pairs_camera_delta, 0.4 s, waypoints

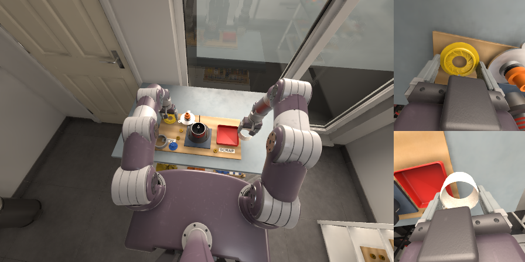R 304 3 895, 0 49 87, 99 11 -6, 84. L -189 -98 1031, 1 49 87, 99 10 -6, 88. Base. Head 7 60. Camera 884, 0 -49 -87

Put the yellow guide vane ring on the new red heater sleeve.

R: position x=+0 y=+0 z=-1 grip=-10 | L: position x=+0 y=+0 z=+1 rotation rx=+0.4 ry=-0.1 rz=+0.1 grip=-24 | base forward=+0 left=+0 turn_left=+0.0
